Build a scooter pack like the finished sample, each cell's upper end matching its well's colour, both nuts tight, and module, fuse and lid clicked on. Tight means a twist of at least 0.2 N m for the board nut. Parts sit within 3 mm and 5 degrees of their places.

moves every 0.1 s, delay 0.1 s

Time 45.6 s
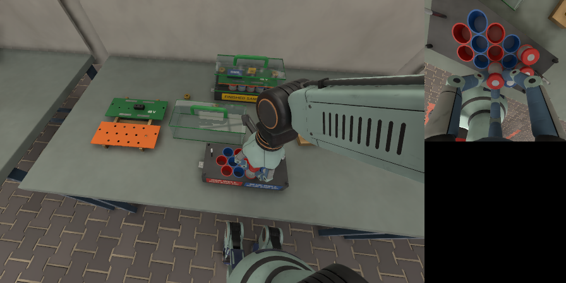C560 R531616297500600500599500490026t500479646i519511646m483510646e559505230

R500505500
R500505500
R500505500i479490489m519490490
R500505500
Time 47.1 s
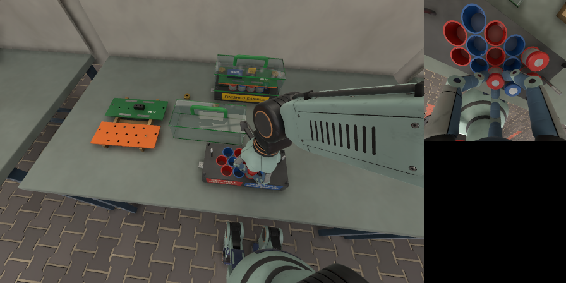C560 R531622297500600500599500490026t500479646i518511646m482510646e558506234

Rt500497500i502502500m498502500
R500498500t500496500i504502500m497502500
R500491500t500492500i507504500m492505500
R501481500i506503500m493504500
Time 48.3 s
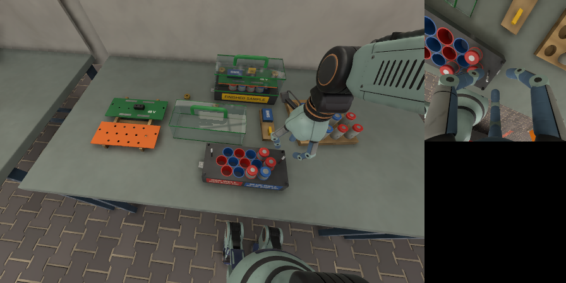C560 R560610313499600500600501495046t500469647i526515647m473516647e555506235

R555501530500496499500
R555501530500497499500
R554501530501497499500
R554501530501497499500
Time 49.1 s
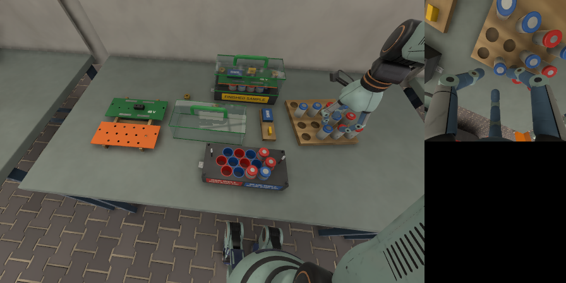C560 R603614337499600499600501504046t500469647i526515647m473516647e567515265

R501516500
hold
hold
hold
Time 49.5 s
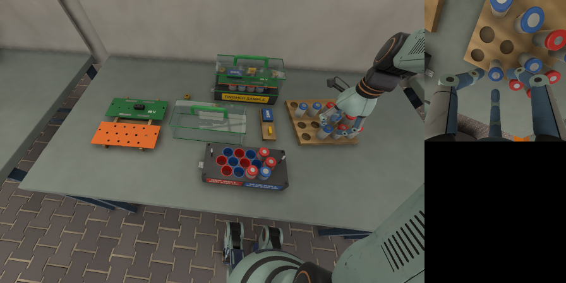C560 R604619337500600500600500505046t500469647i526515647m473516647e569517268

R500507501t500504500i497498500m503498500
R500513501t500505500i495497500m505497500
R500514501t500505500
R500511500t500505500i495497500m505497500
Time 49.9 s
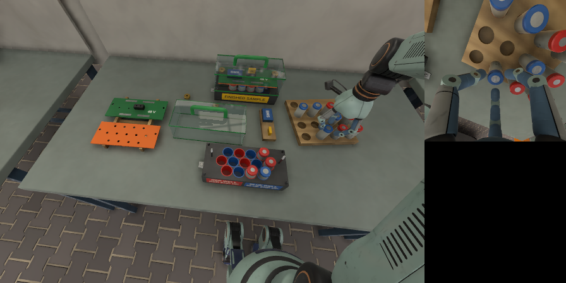C560 R604622338500600500600500505038t500473647i523514647m476514647e569518269

Rt500505500i495497500m505497500
R500502500t500505500i495497500m505497500
Rt500505500i499499500m505497500
Rt500504498i495497497m505497497
Rt500509495i487492493m512493493
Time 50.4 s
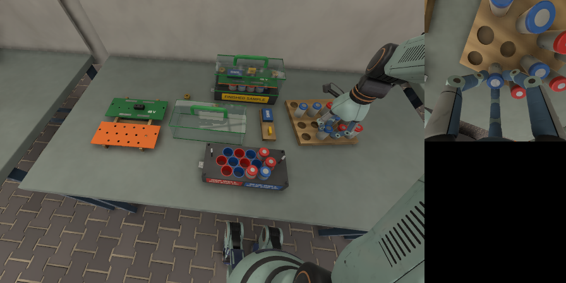C560 R604625338500600500600500505028t500478647i520512647m481511648e570519270

Rt500513493i482489490m517490490
Rt500510495i486492493m513492493
R500498500t500510496
R500489500i486492493m513492493
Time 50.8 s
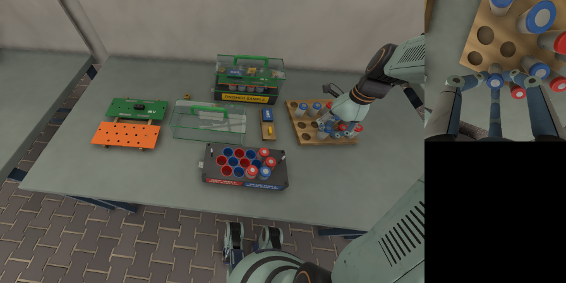C560 R604625338500600500600500505026t500479646i518511646m482511646e570519270

R500478500t500511496m514492493
R500465500t500511495i485491493
R500454500t500512495
R500447500t500513494i483490491m516491491
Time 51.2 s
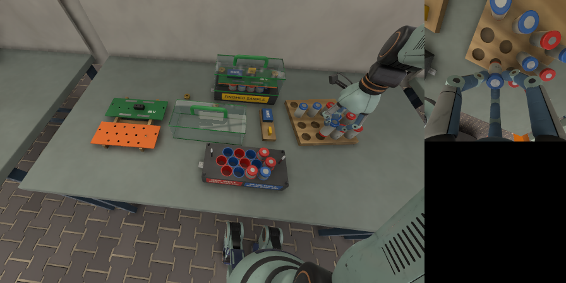C560 R604613338500600500600500505026t500479646i518511646m482511646e568517267

R500442500t500515493i481489489m518490490
R500440500500501500500m518489490
R496444499499502500500
R479459494499502500500i481489490
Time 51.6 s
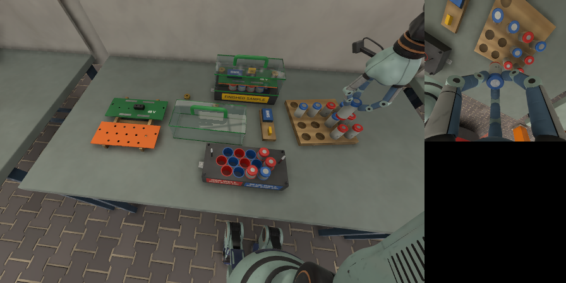C560 R603588338500600501600500504026t500479646i518510646m482511646e566513261

R460477488500502500500
R448490482500503500500
R445497481500503500500
R444500481500503500500
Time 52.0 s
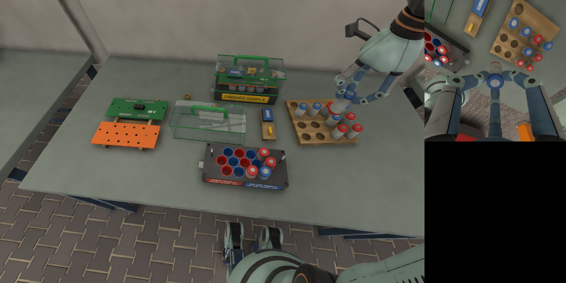C560 R586579332501600500600499500026t500479646i518510646m482510646e559509251

R443501481500503501500
R444500481499503501500
R444500482499503501500
R443500482500502501500
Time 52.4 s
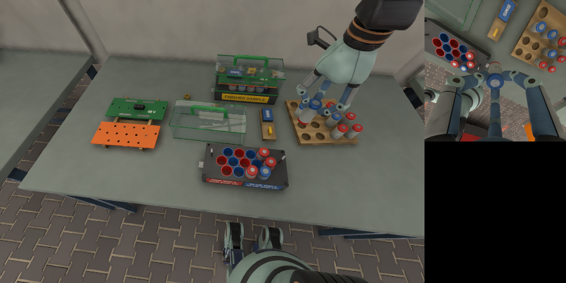C560 R561579323501600500600499495026t500479646i518510646m482510646e555506238

R443501481500502501500
R446507482500503501500
R452516485500503501500
R471535491
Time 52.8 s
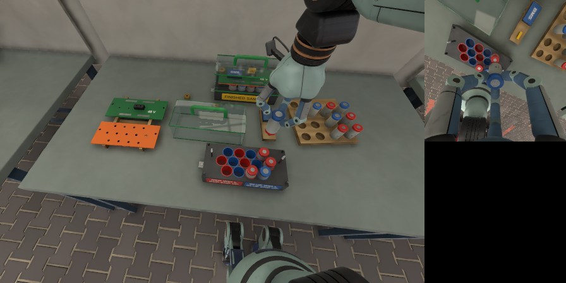C560 R538581315501600501600499491026t500479646i518510646m482510646e557505232

R490551497500501501500
R498554500
R500547500
R500536499500500501500
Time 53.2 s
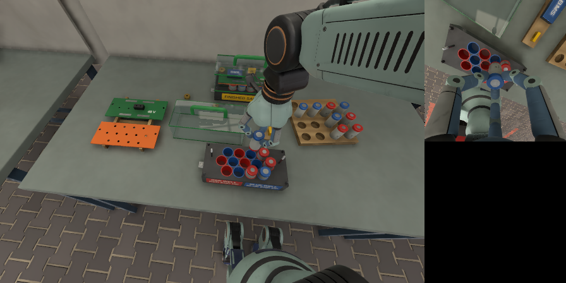C560 R533602313501600500600499490026t500479646i518510646m482510646e557506236

R500525500
R500512500
hold
hold
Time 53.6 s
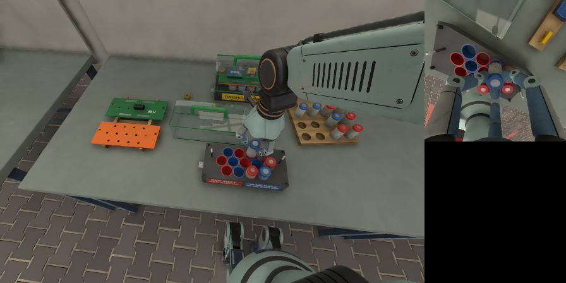C560 R533611313500600500599500490026t500479646i518510646m482510646e556506240

hold
R500500500
R500502500
R500505500
R501506501
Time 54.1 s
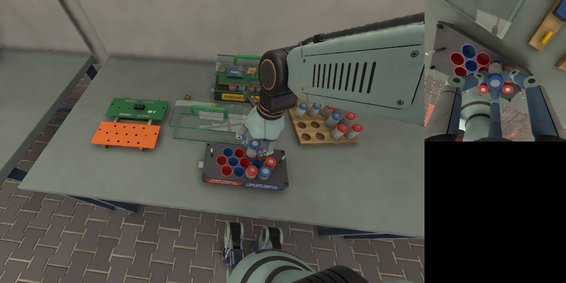C560 R533611313500600500600500490026t500479646i518510646m482510646e556506241

R501505501
R500505500
R500505500
R500505500
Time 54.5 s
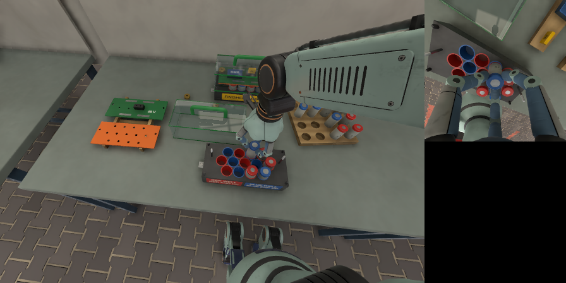C560 R533614313500600500599500490026t500479646i518510646m482510646e555507242

R500505500
R500505500
R500505500
R500505500
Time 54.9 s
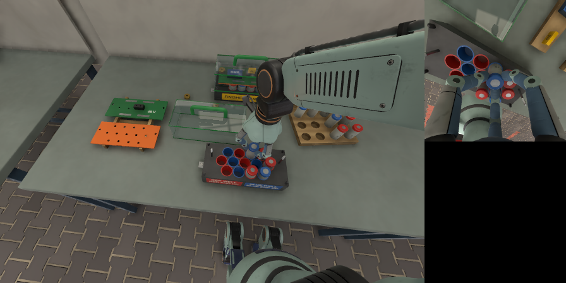C560 R533616313500600500599500490026t500479646i518510646m482510646e555507243

R500505500
R500505500
R500505500
R500506500
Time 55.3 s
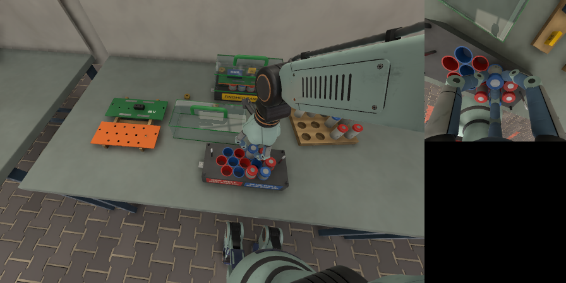C560 R533619313500600500599500490026t500479646i518510646m482510646e554507245

R500506500
R500505499
R500505499
hold
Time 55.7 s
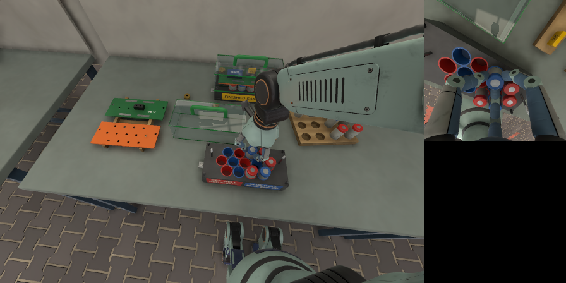C560 R533621313500600500599500490026t500479646i518510646m482510646e554508246

hold
hold
Rt500508497i491494496m510495496
Rt500500501i499500500m501500500
Rt500498500i502501500m498501500
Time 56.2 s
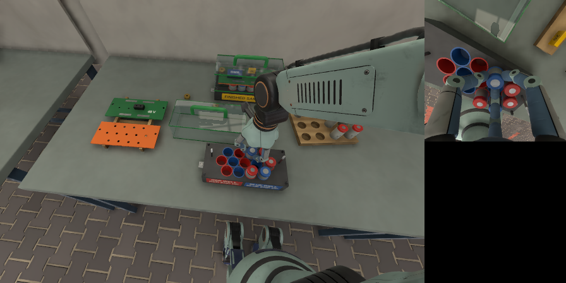C560 R533622313500600500599500490026t500479646i518511646m481511646e554508247

R500497500t500496500i503502500m497502500
R500488500t500492499i507504499m493504499
R502479503i507504500
R514478512500499500500t500496500i505503500m496502500
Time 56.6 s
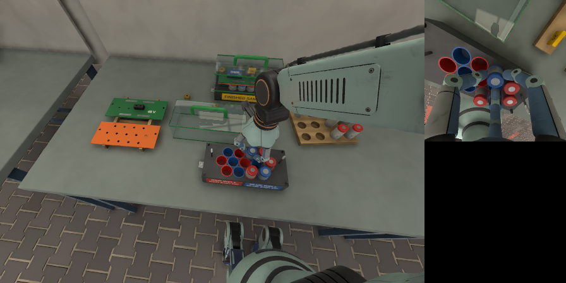C560 R533620313500600500599500490036t500474646i522513646m478513646e554507245

R527482524500498500500i502501500
R538490534499497500500
R544497540499497500500
R546500541500497499500
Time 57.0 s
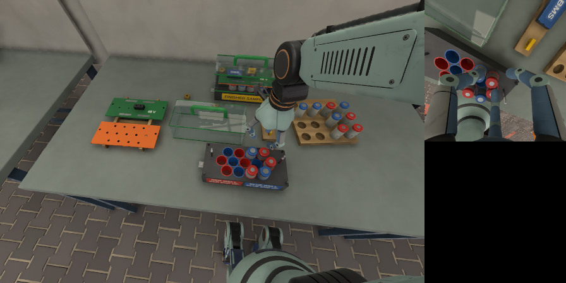C560 R543612323499600500600501493045t500470646i526515646m474515646e555508248

R547501542501497499500
R548501542501497499500
R547501542500496499500
R547501542500496499500
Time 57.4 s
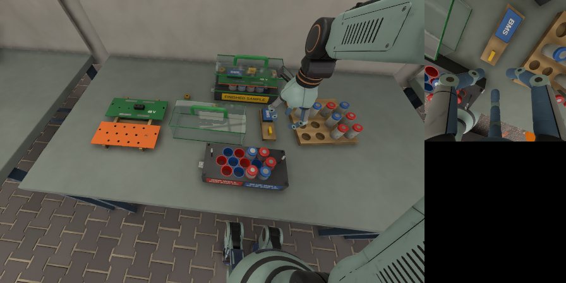C560 R563612341499600500600501497045t500470646i526515646m474515646e557513263

R546501541501497499500
R543504538501497499500
R536508532500497500500
R522515520
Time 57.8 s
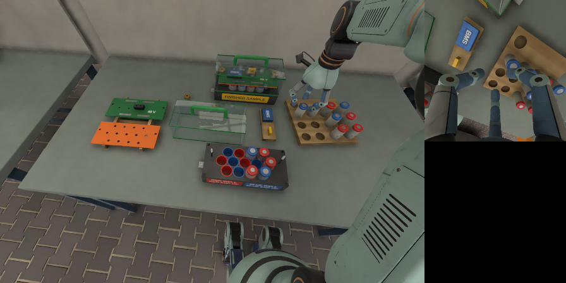C560 R583612359500600500600500503045t500470646i526515646m474515646e564523279

R508519508
R502513502501500499500
R500504500
hold
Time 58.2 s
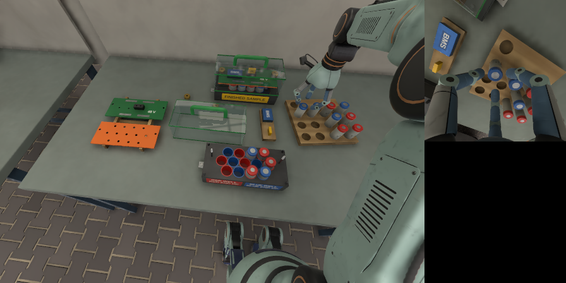C560 R589618364500600499600500504045t500470646i526515646m474515646e568529285

hold
R500507500t500505500i496498500m504498500
R499514500
R499515500t500505500i496498500m504498500
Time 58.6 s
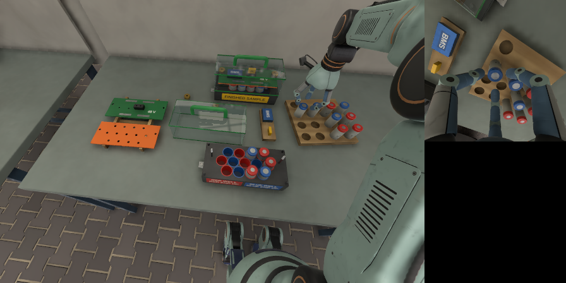C560 R589620364500600500600500504043t500471646i526515646m474515646e568529285

R500512500t500505500i496498500m504498500
R500507500t500505500i496498500m504498500
Rt500505500i496498500m504498500
Rt500499500i496497500m504498500
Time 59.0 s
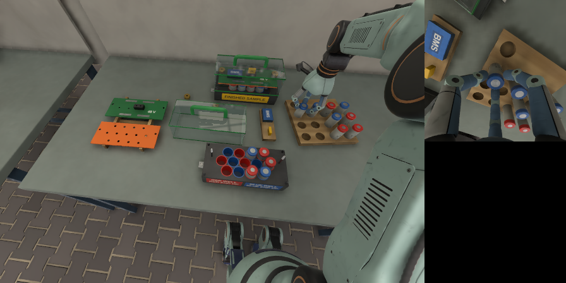C560 R589625364500600500600500504031t500478647i521512646m479512646e568530286

Rt500503499i497497499m503498499
Rt500509496i490494495m510493495
Rt500515494i483491491m517490491
Rt500515493i482490490m518489490
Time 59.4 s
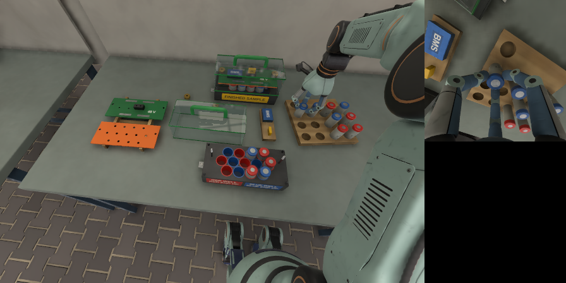C560 R589625364500600500600500504028t500479646i519511647m481511646e568530286

R500498500
R500488500
R500477500
R496464499
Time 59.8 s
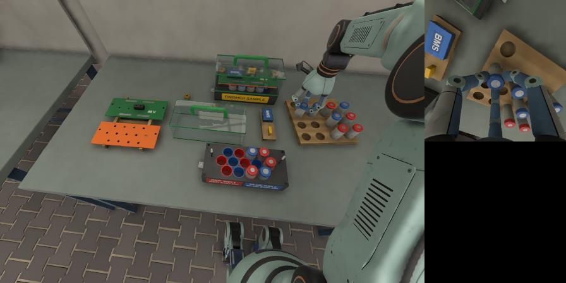C560 R589623364500600500600500504026t500480646i518511646m481511646e568530286

R489457497
R473458495500501500500
R458466492500502500500
R447481489500502500500
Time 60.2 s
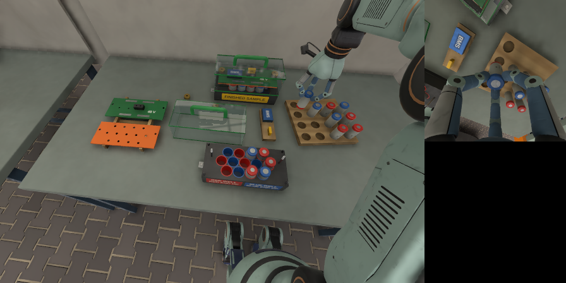C560 R583606363500600500600500504026t500480646i518511646m481511646e564525280

R442493486500502500500
R442498482500503500500
R444499477500503501500
R448500469499502501500
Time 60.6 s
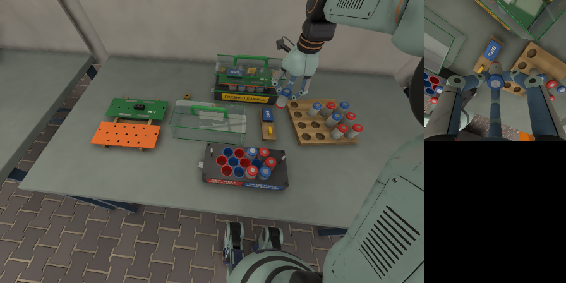C560 R559601357501600501600499500026t500480646i518511646m481511646e556518272

R452500464499502501500
R457499458500503501500
R462499454500503500500
R469499448
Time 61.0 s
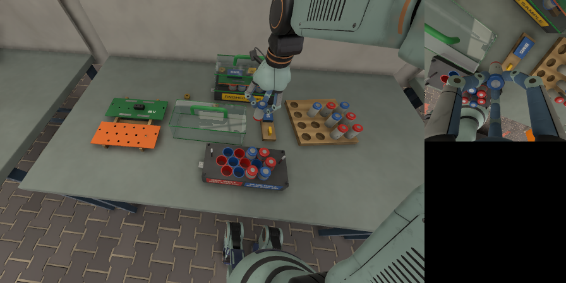C560 R538601341500600500600500496026t500480646i518511646m481511646e552512259

R475500445499502501500
R480500443499503501500
R484502442499503501500
R488508448
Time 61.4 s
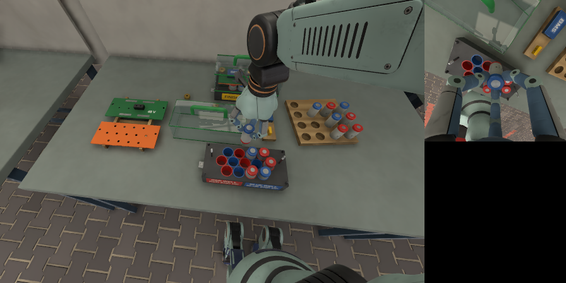C560 R526602317501600501600499492026t500480646i518511646m481511646e555507242

R491515456499502500500
R494520473
R497520488
R499512496
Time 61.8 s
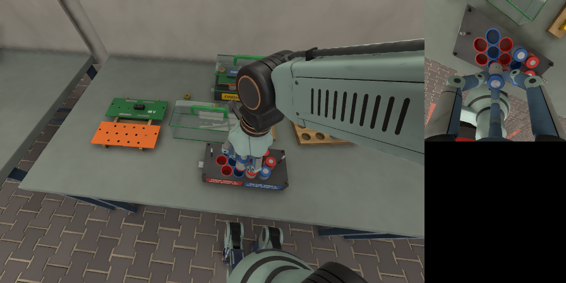C560 R522607299501600501599499490026t500480646i518511646m481511646e560505232

hold
R500500499
hold
hold
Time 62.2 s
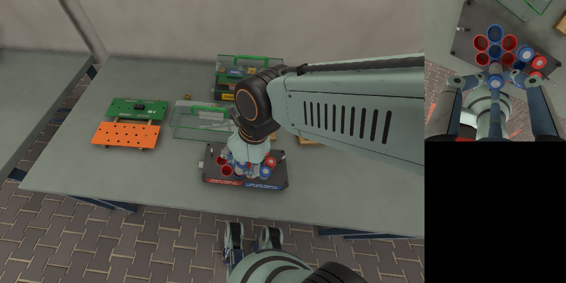C560 R522611298500600500599500489026t500480646i518511646m481511646e560505233

R500502501
R500504500
R500505500
R499505500
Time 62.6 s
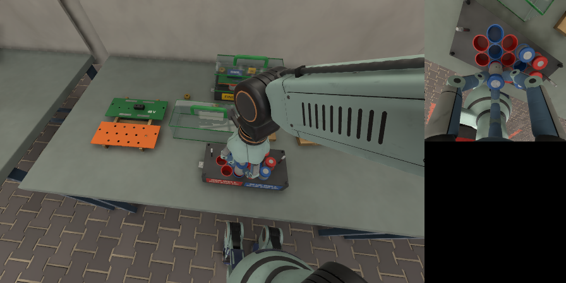C560 R522612298500600500599500490026t500480646i518511646m481511646e559505233

R499505500
R500505500
R500505500
R500505499
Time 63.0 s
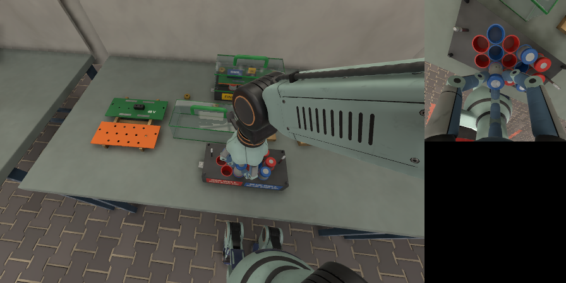C560 R521614298500600500599500489026t500480646i518511646m481511646e559506235

R500506499
R500506500
R500505501
R500505500
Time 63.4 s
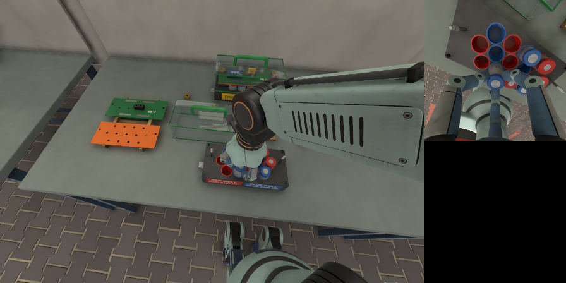C560 R521617298500600500599500490026t500480646i518511646m481511646e558506236

R500505500m517488490
R500505500
R500505500
R500505500
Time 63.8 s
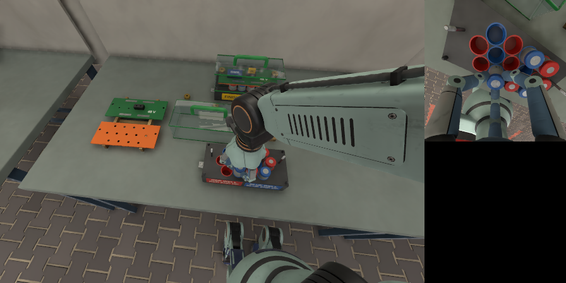C560 R521619298500600500599500490026t500480646i518511646m481511646e557506237

R500505500
R500505500
R500504500
hold
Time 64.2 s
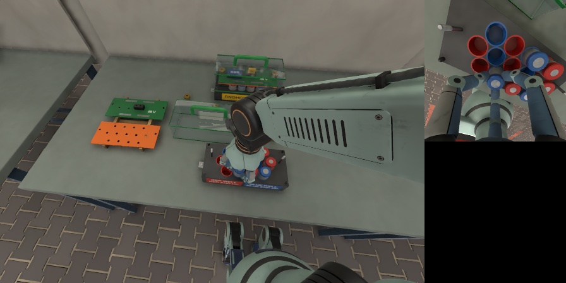C560 R521622298500600500599500490026t500480646i518511646m481511646e557506239

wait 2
Rt500507497i491495496m509494496
R500499500t500501500i499500500m501500500
Rt500498500i502501500m498501500
R500497500t500496500i503502500m497502500
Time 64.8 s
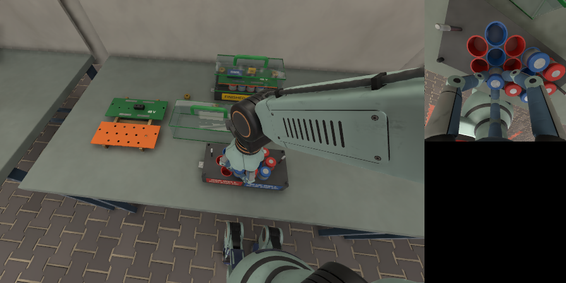C560 R521622298500600500599500490028t500479646i519512646m480511646e556506239

R501488500t500491500i507503500m494503500
R505479501i507503500m494503500
R518474507500499500500i504502500m496502500
R532475514500498500500
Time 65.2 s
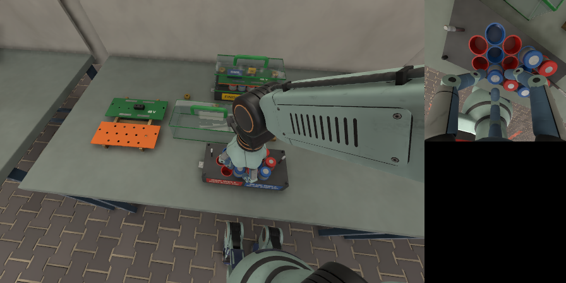C560 R522617298500600500599500490042t500471647i525515646m475514647e558506236

R546485519500498500500
R555495523500498500500
R558500524500498500500
R558501525500497499500
